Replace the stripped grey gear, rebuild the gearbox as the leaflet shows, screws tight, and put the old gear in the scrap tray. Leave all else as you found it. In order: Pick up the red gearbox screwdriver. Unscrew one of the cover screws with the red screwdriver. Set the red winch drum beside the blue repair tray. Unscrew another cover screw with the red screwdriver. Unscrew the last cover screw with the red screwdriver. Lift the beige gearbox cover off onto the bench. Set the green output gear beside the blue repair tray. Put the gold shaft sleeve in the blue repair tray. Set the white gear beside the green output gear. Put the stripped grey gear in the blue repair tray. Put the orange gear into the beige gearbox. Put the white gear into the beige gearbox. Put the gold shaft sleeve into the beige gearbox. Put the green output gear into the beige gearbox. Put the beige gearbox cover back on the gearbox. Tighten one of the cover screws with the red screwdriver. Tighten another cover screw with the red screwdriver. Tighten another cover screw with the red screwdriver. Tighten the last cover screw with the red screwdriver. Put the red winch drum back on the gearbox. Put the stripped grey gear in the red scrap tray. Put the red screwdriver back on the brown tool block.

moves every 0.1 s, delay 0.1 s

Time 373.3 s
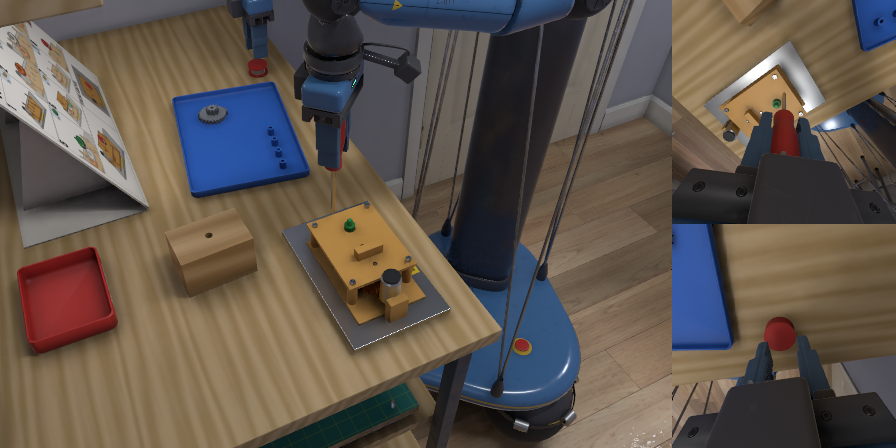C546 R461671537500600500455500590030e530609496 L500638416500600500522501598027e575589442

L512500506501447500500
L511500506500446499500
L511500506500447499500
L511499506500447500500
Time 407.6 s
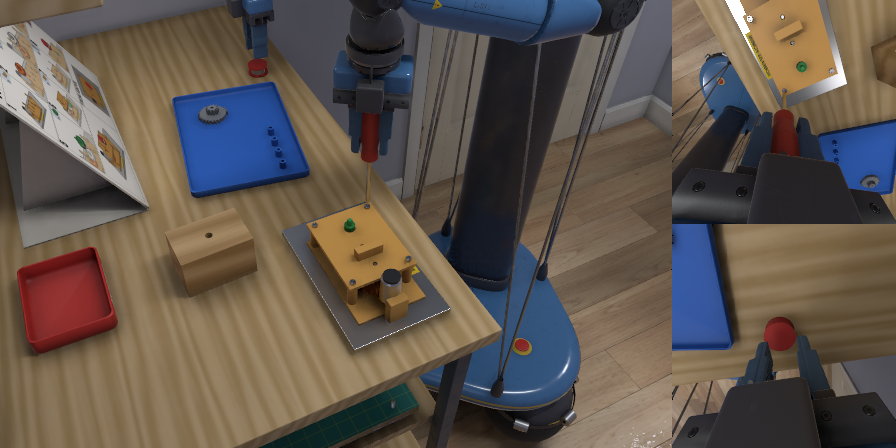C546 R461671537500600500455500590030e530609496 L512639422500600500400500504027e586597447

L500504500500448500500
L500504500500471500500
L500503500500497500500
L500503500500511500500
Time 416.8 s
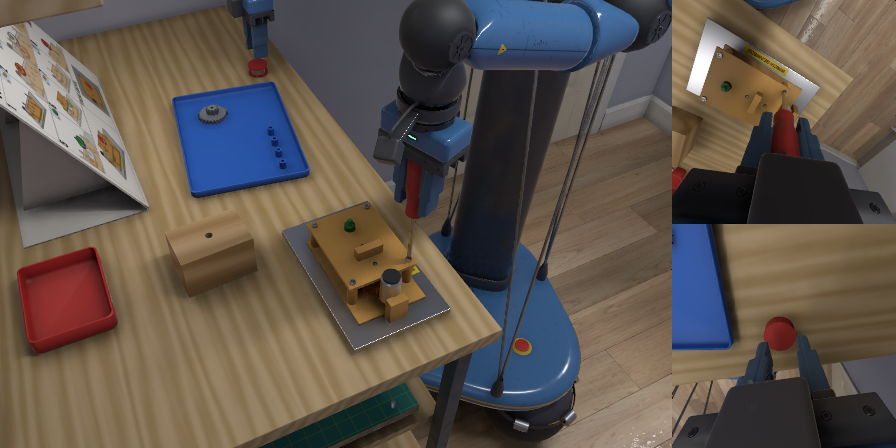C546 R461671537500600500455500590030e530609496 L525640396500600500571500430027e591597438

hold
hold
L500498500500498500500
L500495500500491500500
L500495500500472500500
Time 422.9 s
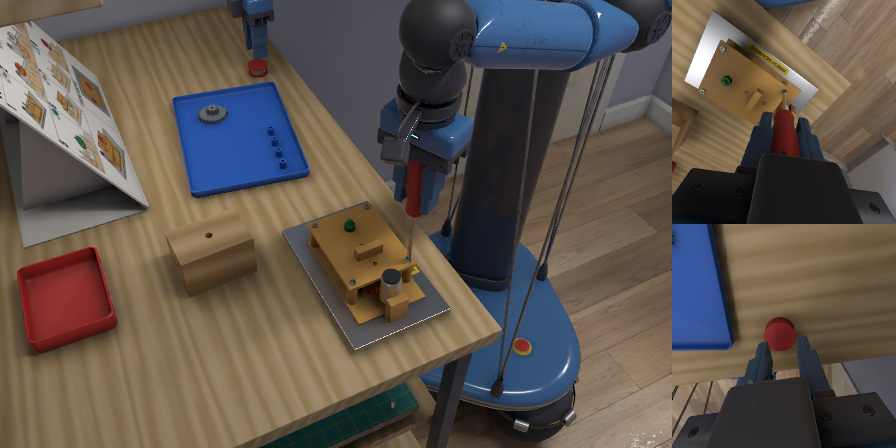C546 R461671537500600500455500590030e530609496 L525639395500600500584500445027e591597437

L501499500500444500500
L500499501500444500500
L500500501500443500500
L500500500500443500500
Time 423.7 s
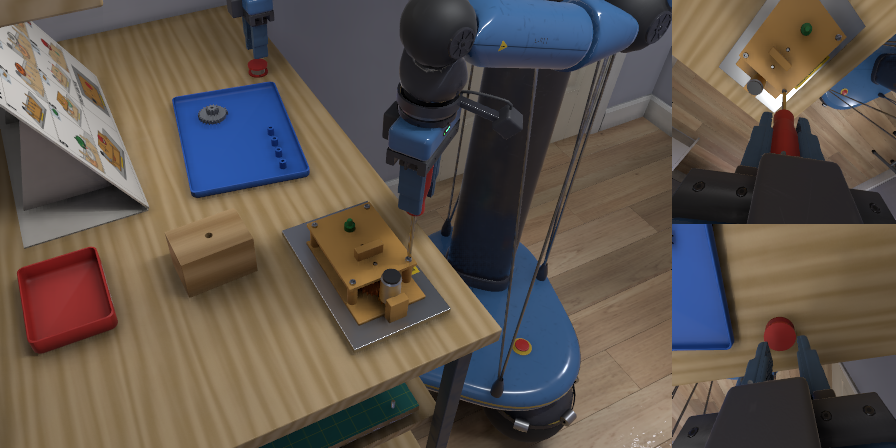C546 R461671537500600500455500590030e530609496 L525638396500600500541500591027e591597437

L501500501500443500500
L500500501500444500500
L500500500500444500500
L500499500500443500500
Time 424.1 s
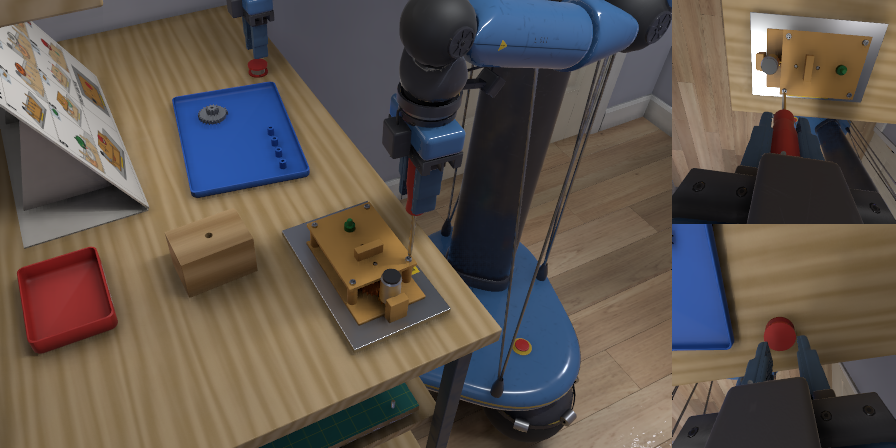C546 R461671537500600500455500590030e530609496 L525638396500600500456500590027e591597438

L500499500500443500500
L500500500500444501500
L500500500500444501500
L500500500500443500500
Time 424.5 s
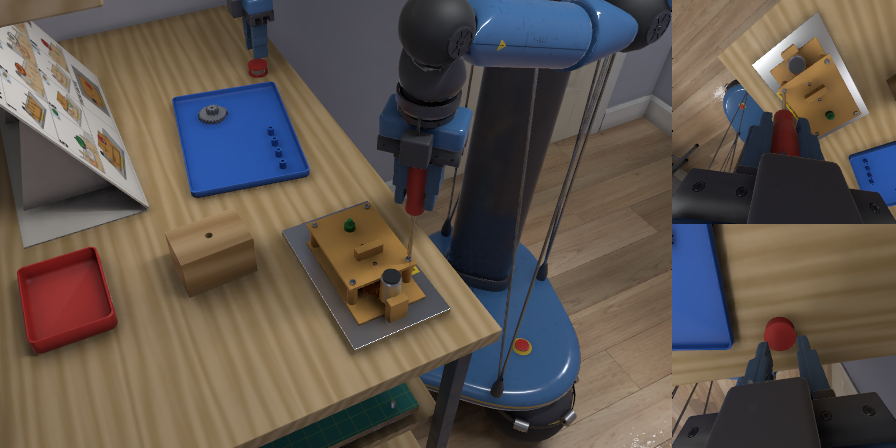C546 R461671537500600500455500590030e530609496 L525638396500600500403500524027e591597438

L500500500500443500500
L500502500500443500500
L500504500500448500500
L500504500500472500500
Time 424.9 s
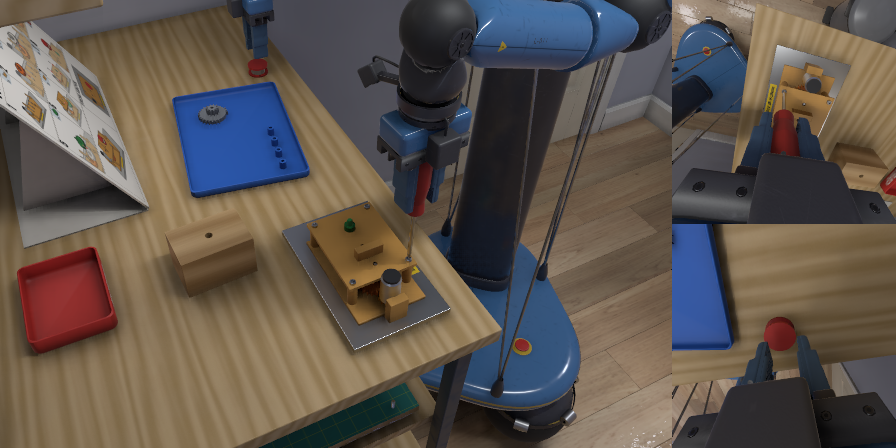C546 R461671537500600500455500590030e530609496 L525639396500600500420500440027e591597437

L500503501500498500500
L500502500500511500500
L501502500500519500500
L501502500500534500500
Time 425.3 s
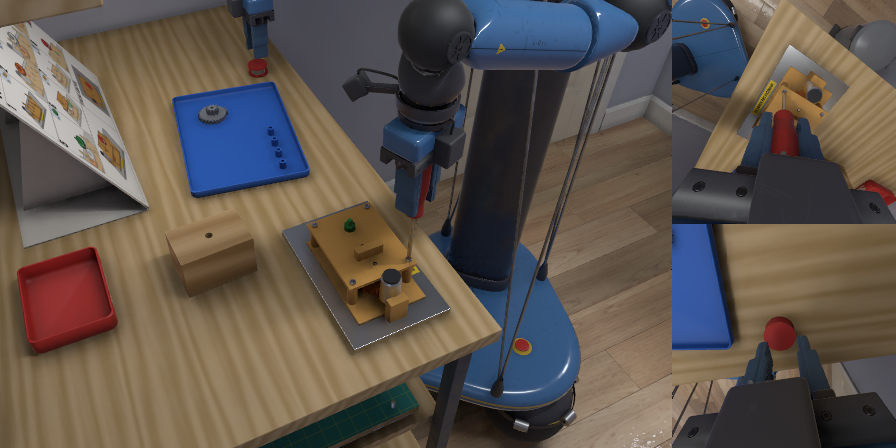C546 R461671537500600500455500590030e530609496 L525640396500600500432500427027e591597438

L500502500500548500500
L500502500500555500500
L500502500500556500500
L500502500500556500500
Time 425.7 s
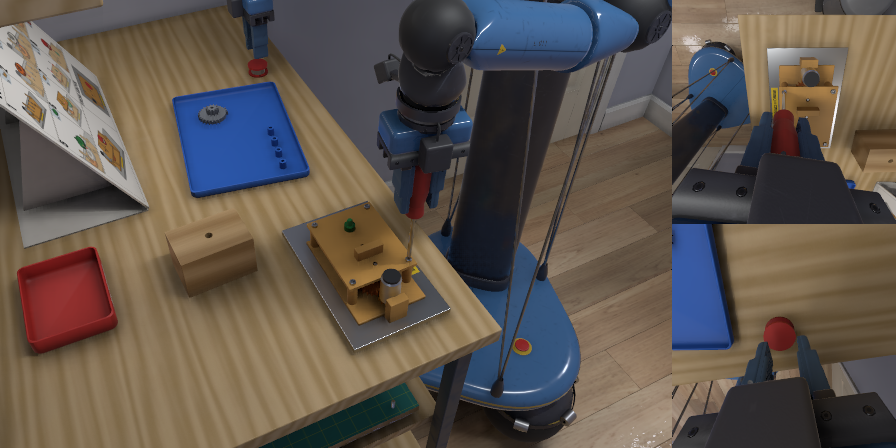C546 R461671537500600500455500590030e530609496 L525640396500600500401500484027e591597438

L500502500500556500500
L500502500500556500500
L500502500500556500500
L500502500500556500500
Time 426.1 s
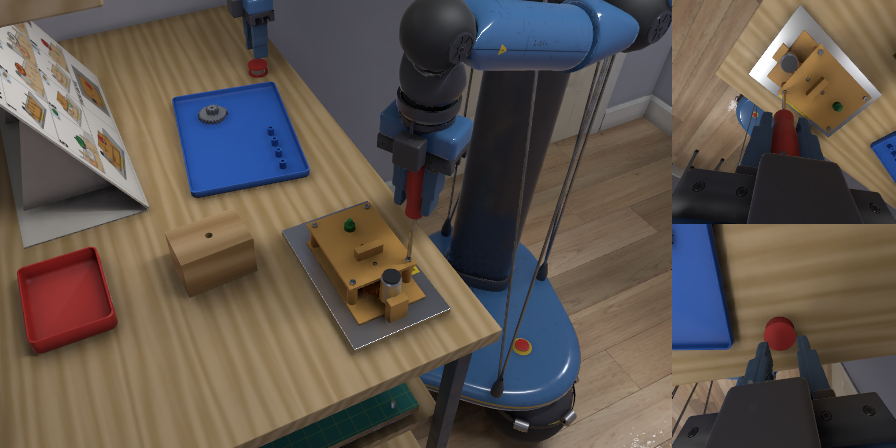C546 R461671537500600500455500590030e530609496 L525640396500600500423500563027e591597438

L500502500500555500500
L500502500500556500500
L500502500500556500500
L500502500500556500500
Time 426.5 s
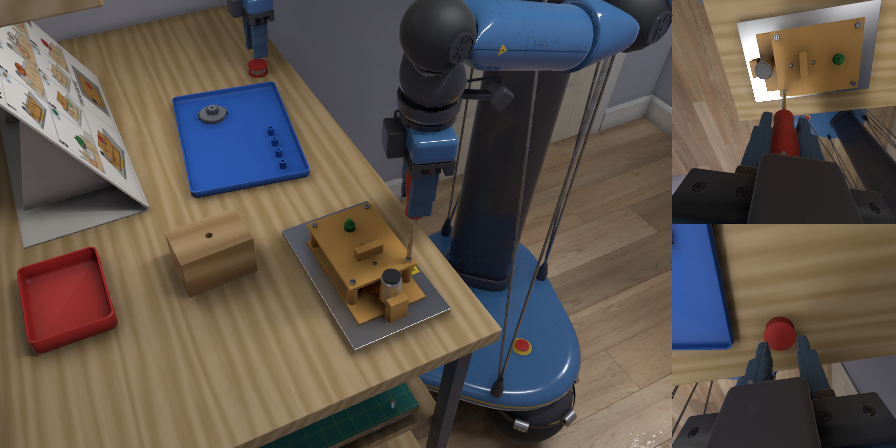C546 R461671537500600500455500590030e530609496 L525640396500600500496500600027e591597438

L500502500500556500500
L500502500500555500500
L500502500500556500500
L500502500500556500500
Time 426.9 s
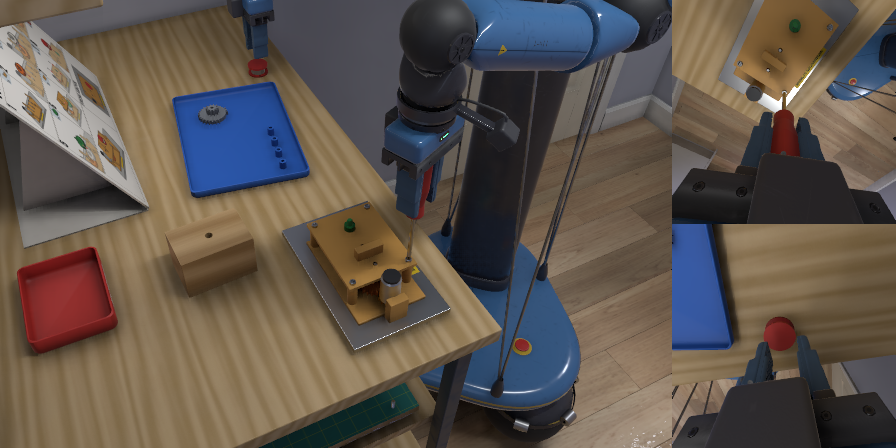C546 R461671537500600500455500590030e530609496 L525640396500600500572500569027e591597438

L500502500500556500500
L500502500500556500500
L500502500500556500500
L500502500500556500500
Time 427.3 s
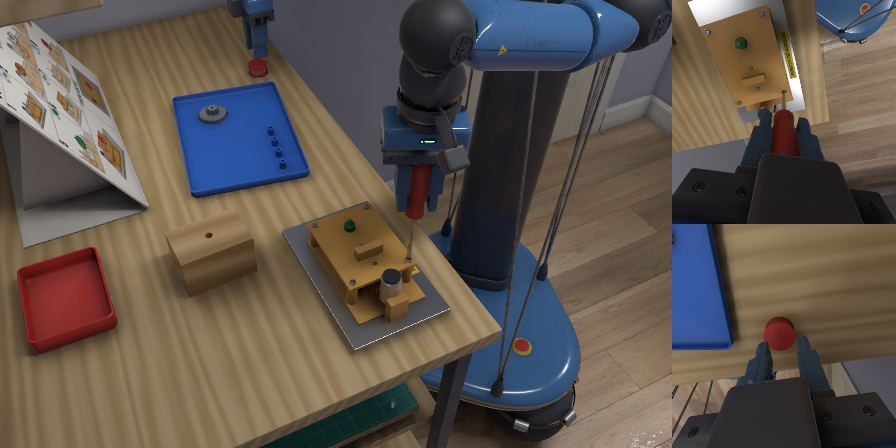C546 R461671537500600500455500590030e530609496 L525640396500600500600500491027e591597438

L500502500500552500500
L500502500500532500500
L500502500500511500500
hold
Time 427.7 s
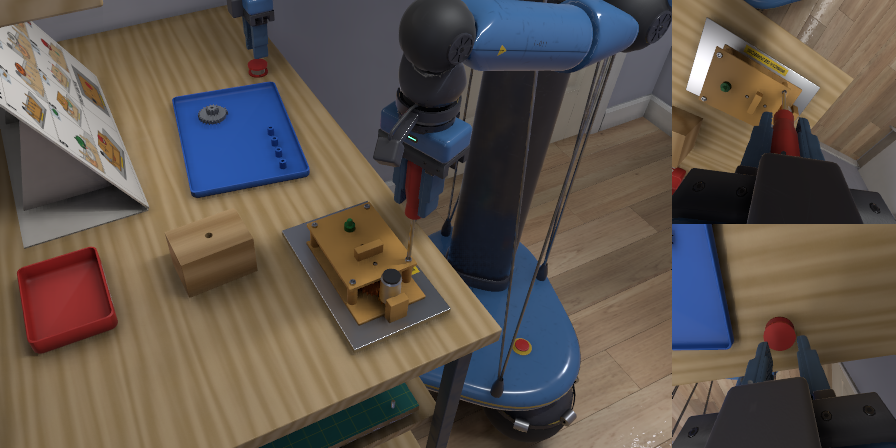C546 R461671537500600500455500590030e530609496 L525640396500600500571500430027e591597438

hold
L500498500500498500500
L500495500500491500500
L500495500500472500500
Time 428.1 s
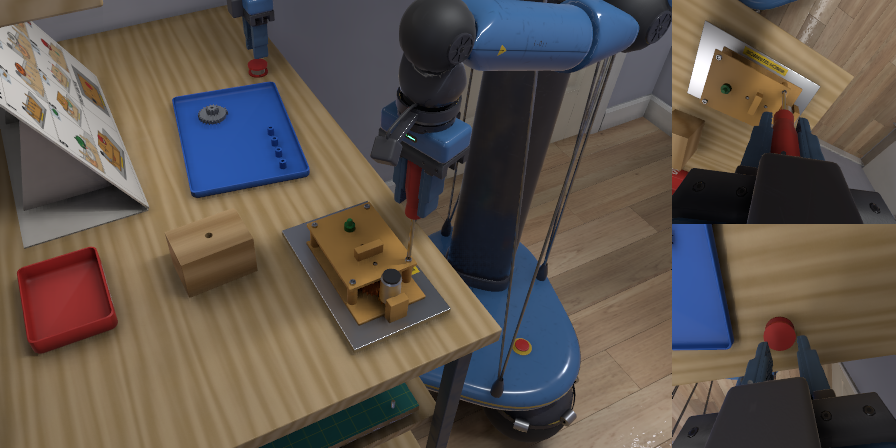C546 R461671537500600500455500590030e530609496 L525640396500600500571500430027e591597438

L500497500500454500500
L501499500500446500500
L501499500500444500500
L501499500500443500500
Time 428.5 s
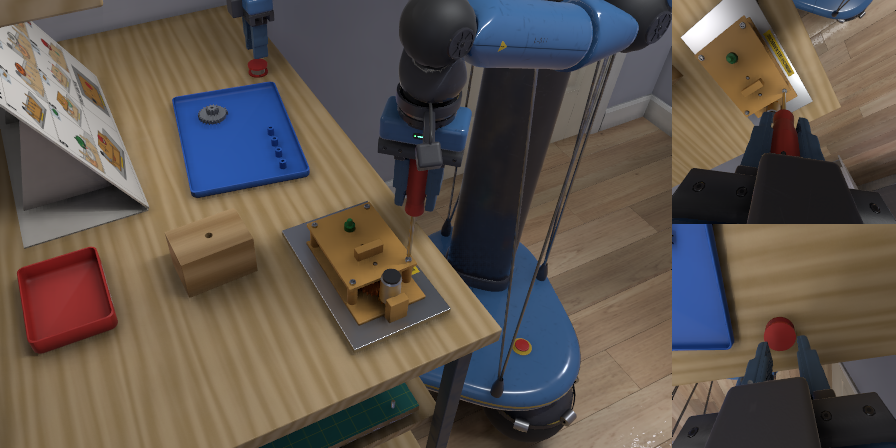C546 R461671537500600500455500590030e530609496 L525639395500600500599500484027e591597437

L500500500500443500500
L500500500500443500500
L500499501500444500500
L500499501500444500500
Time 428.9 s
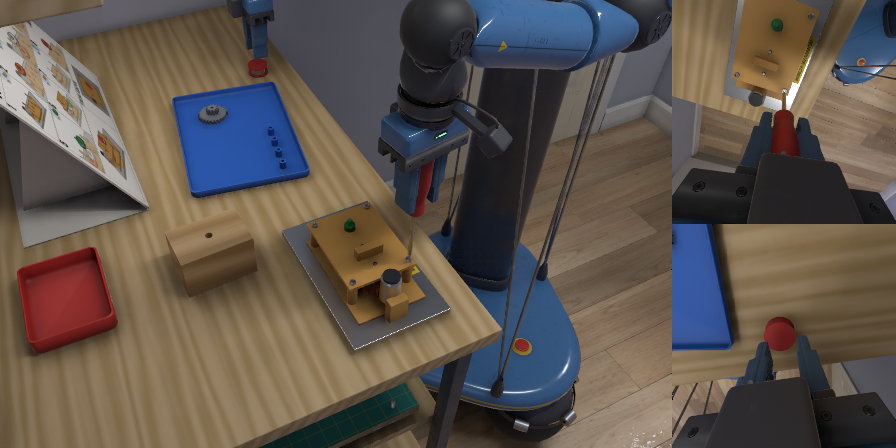C546 R461671537500600500455500590030e530609496 L525639395500600500575500566027e591597437

L500500500500444500500
L500500500500443500500
L501500500500443500500
L501500500500444500500
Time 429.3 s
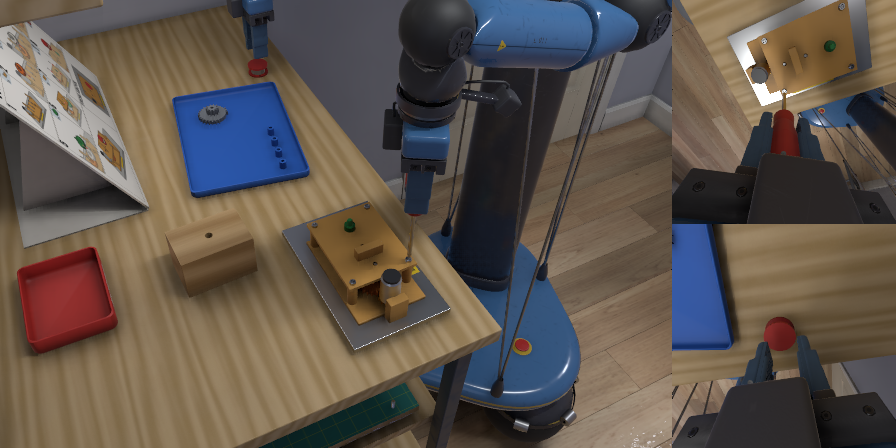C546 R461671537500600500455500590030e530609496 L525639396500600500498500600027e591597437

L500499500500443501500
L500499501500443501500
L500500501500444500500
L500500500500444500500
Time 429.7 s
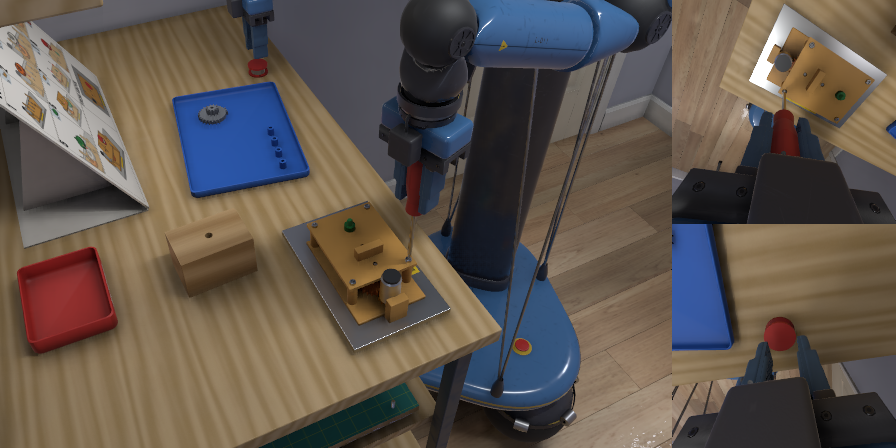C546 R461671537500600500455500590030e530609496 L525639396500600500422500562027e591597438

L499499500500443500500
L500500500500443500500
L500501500500444500500
L500502500500444501500
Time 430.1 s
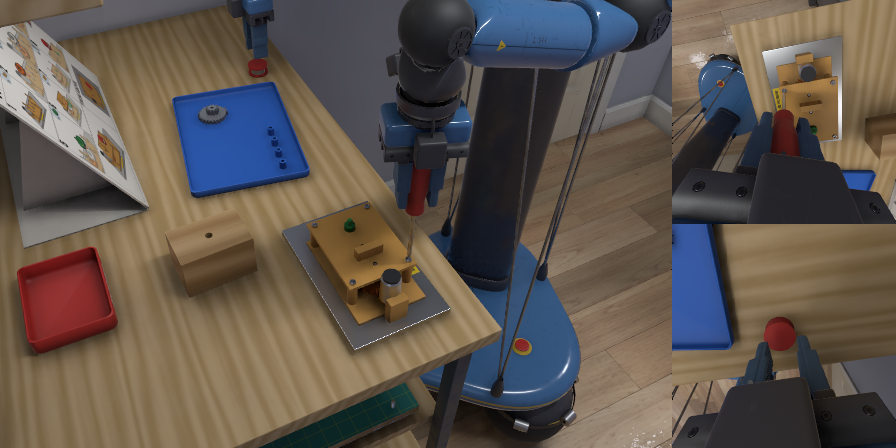C546 R461671537500600500455500590030e530609496 L525639396500600500402500479027e591597437

L500503500500448501500
L500503500500472500500
L500503500500497500500
L500502500500511500500
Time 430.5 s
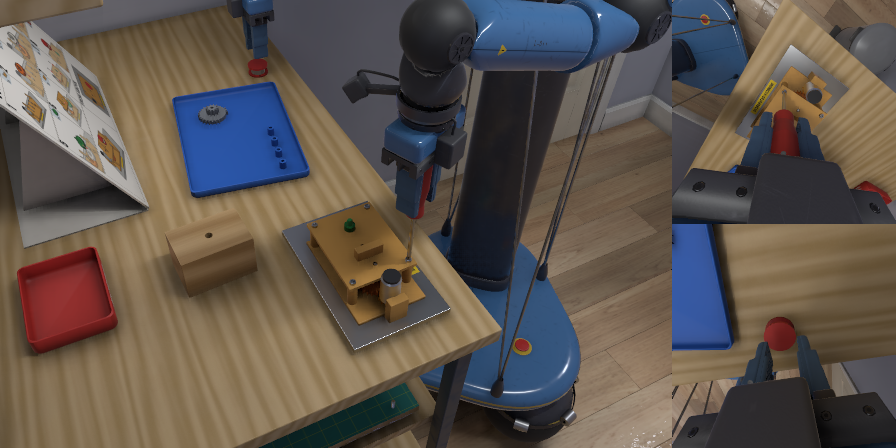C546 R461671537500600500455500590030e530609496 L525640396500600500437500422027e591597438

L500502500500519500500
L500502500500534500500
L500502500500548500500
L500502500500554500500
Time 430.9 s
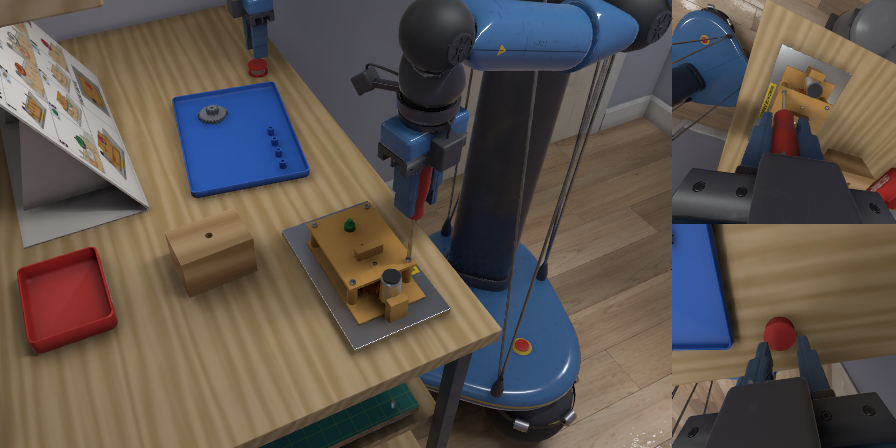C546 R461671537500600500455500590030e530609496 L525640396500600500416500446027e591597438

L500502500500555500500
L500502500500556500500
L501502500500556500500
L501502500500556500500
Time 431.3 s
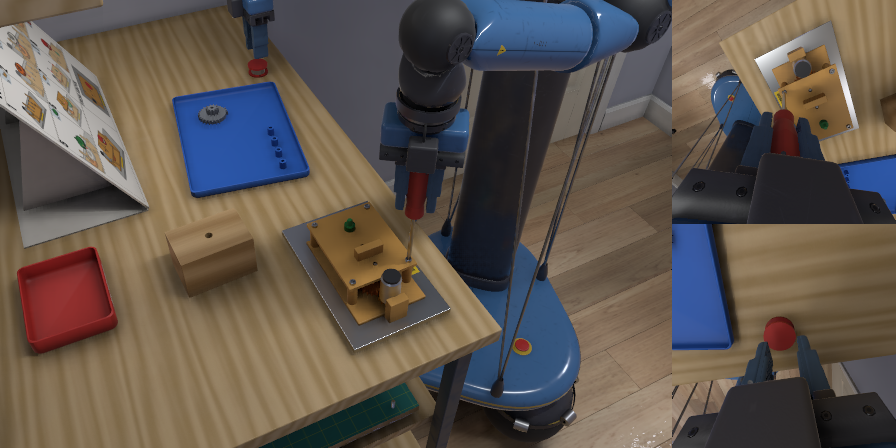C546 R461671537500600500455500590030e530609496 L525640396500600500403500526027e591597438

L500502500500556500500
L500502500500556500500
L500502500500556500500
L500502500500555500500
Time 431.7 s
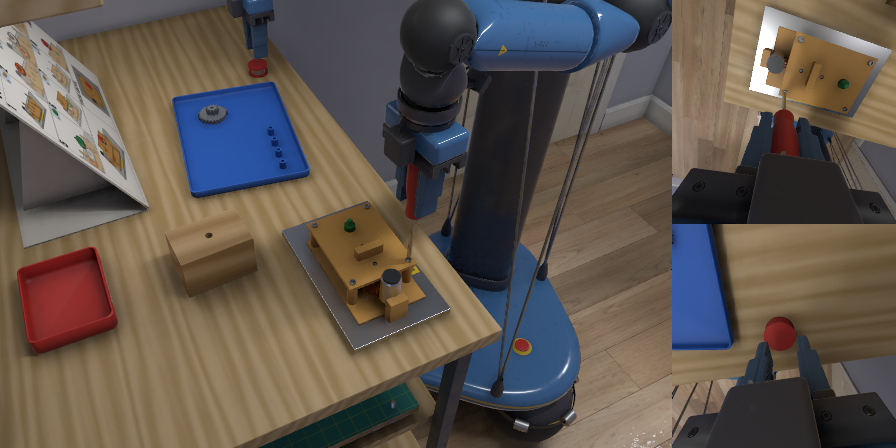C546 R461671537500600500455500590030e530609496 L525640396500600500456500590027e591597438

L500502500500555500500
L500502500500556500500
L500502500500556500500
L500502500500556500500
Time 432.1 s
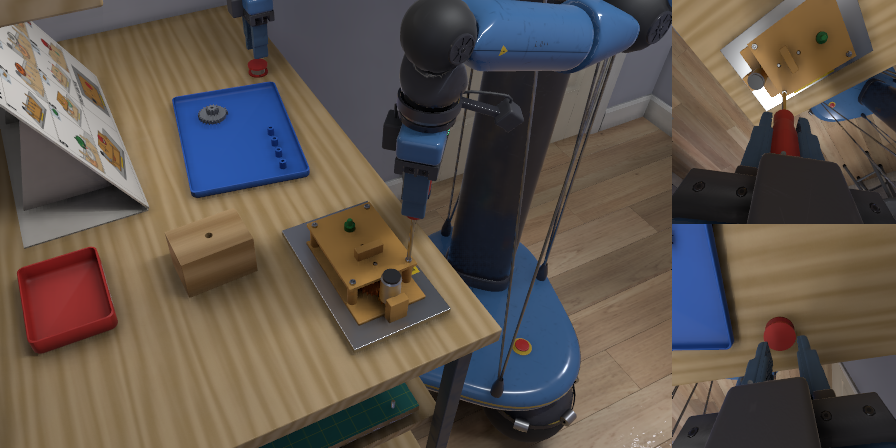C546 R461671537500600500455500590030e530609496 L525640396500600500538500593027e591597438

L500502500500556500500
L500502500500555500500
L500502500500555500500
L500502500500556500500
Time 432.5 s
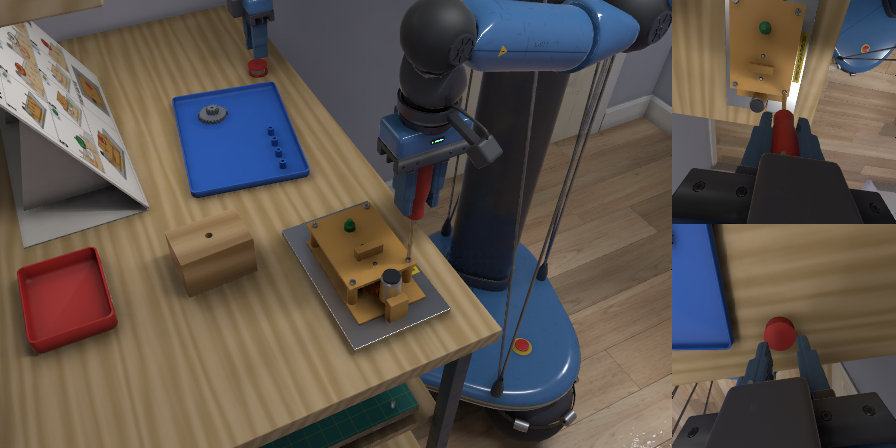C546 R461671537500600500455500590030e530609496 L525640395500600500594500533027e591597438

L500502500500556500500
L500502500500556500500
L500502500500552500500
L500502500500532500500
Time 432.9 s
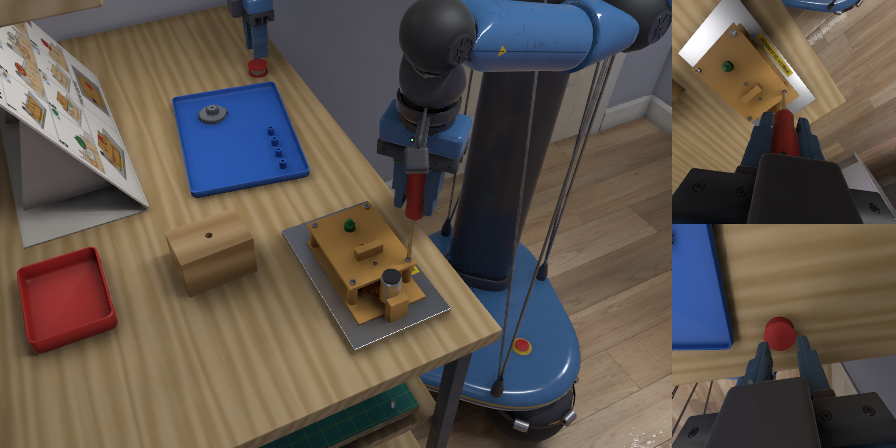C546 R461671537500600500455500590030e530609496 L525640395500600500587500451027e591597437

L500502500500512500500
hold
hold
L500498500500497500500
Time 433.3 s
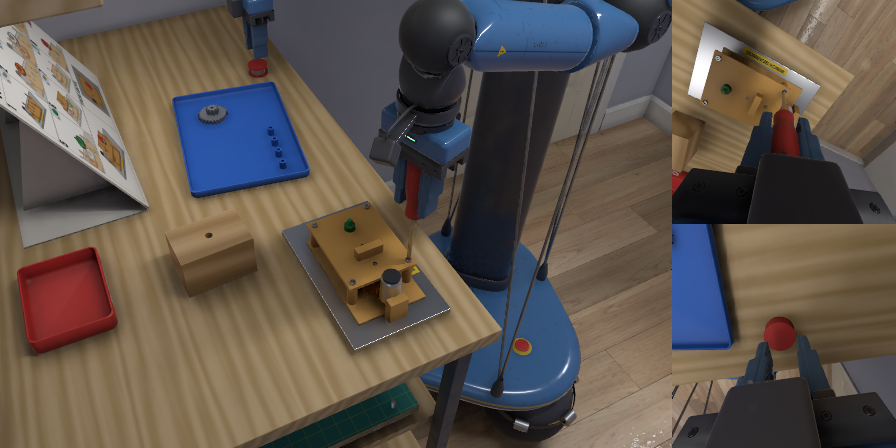C546 R461671537500600500455500590030e530609496 L525640395500600500570500428027e591597437

L500495500500491500500
L500495500500472500500
L500497500500453500500
L501499501500445500500
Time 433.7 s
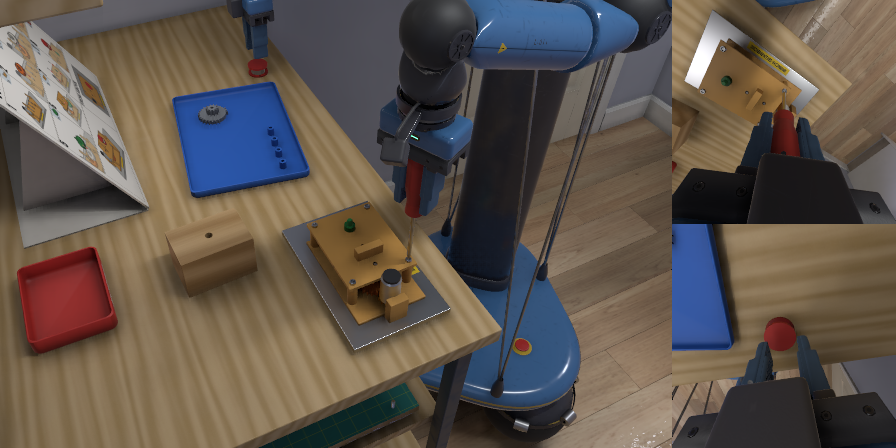C546 R461671537500600500455500590030e530609496 L525639395500600500584500445027e591597437

L501499500500444500500
L501500500500444500500
L500500500500443500500
L500500500500444500500
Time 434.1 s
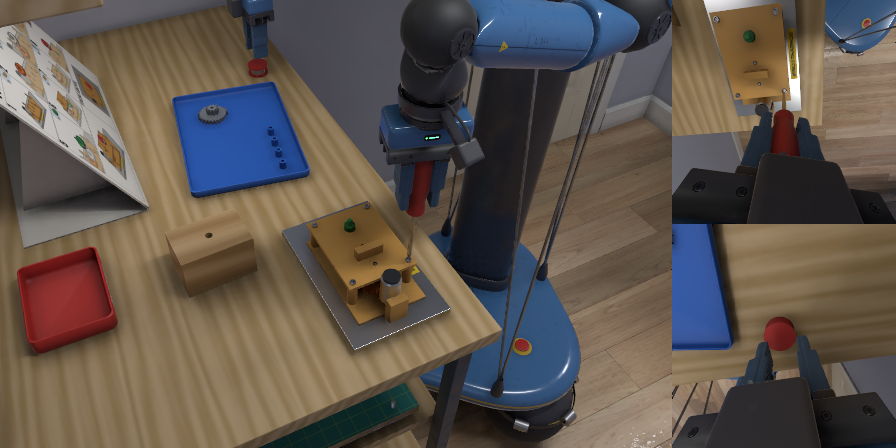C546 R461671537500600500455500590030e530609496 L525639395500600500596500528027e591597437

L500499500500444500500
L500499501500443500500
L500499501500443500500
L500500500501444500500
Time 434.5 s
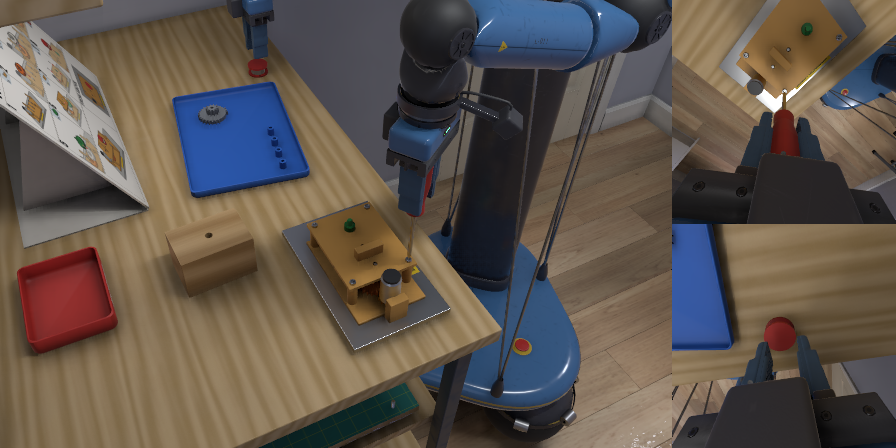C546 R461671537500600500455500590030e530609496 L525639396500600500540500592027e591597438

L500500500501444500500
L501499500500443500500
L500499501500443500500
L500500501500444500500
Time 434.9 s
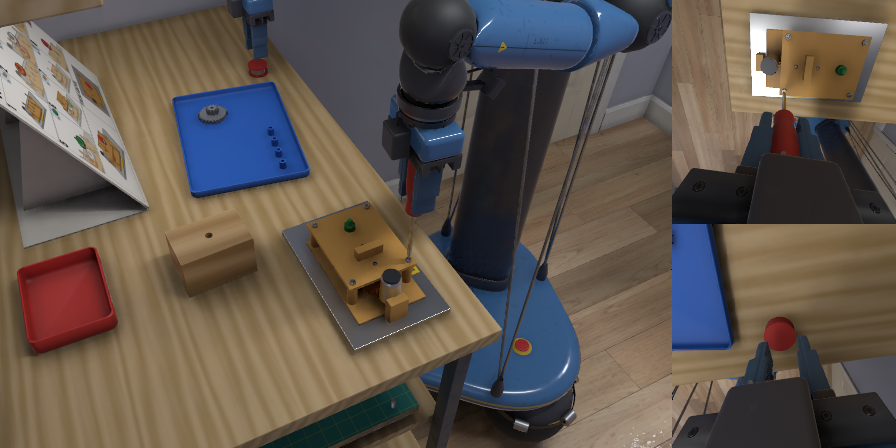C546 R461671537500600500455500590030e530609496 L525639396500600500456500590027e591597437

L500500500500444500500
L500500500500443500500
L500500500500443500500
L500500500500444500500
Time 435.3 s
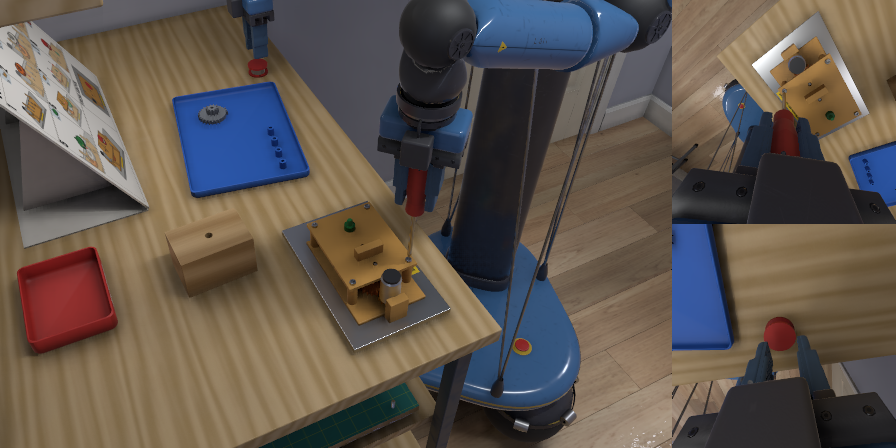C546 R461671537500600500455500590030e530609496 L525639396500600500403500523027e591597437

L500500500500444500500
L500502500500444500500
L500503500500448500500
L500503500500471500500
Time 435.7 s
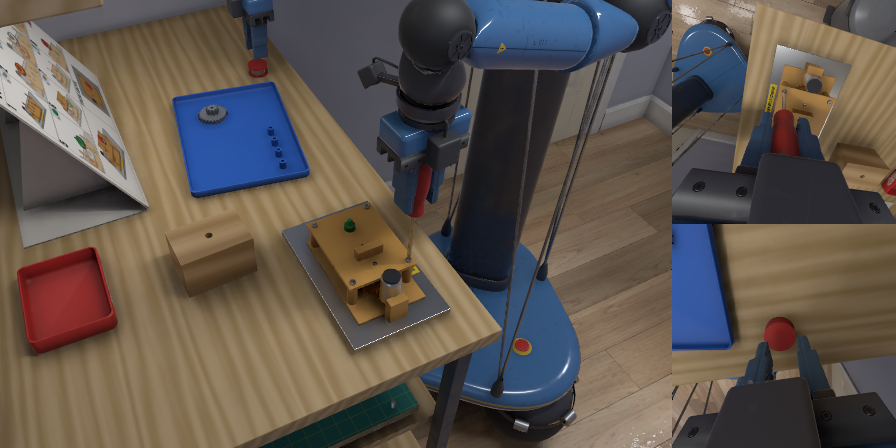C546 R461671537500600500455500590030e530609496 L525639396500600500420500441027e591597437

L500503500500497500500
L500503501500511500500
L500503501500519500500
L500502500500534500500
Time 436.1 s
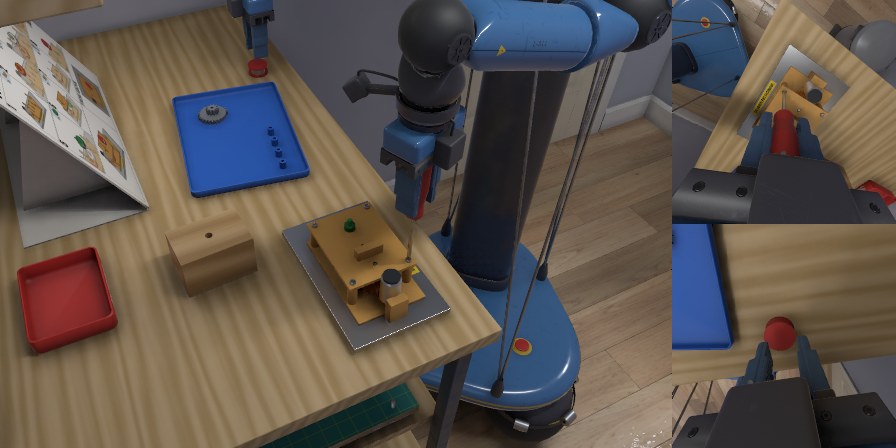C546 R461671537500600500455500590030e530609496 L525640396500600500432500427027e591597437

L501502500500549500500
L501502500500555500500
L500502500500556500500
L500502500500555500500
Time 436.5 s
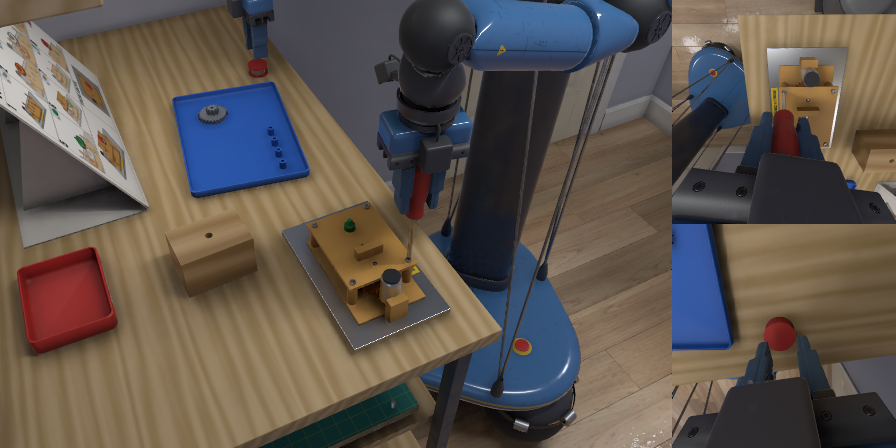C546 R461671537500600500455500590030e530609496 L525640396500600500401500484027e591597438

L500502500500555500500
L500502500501556500500
L500502500501556500500
L500502500500556500500
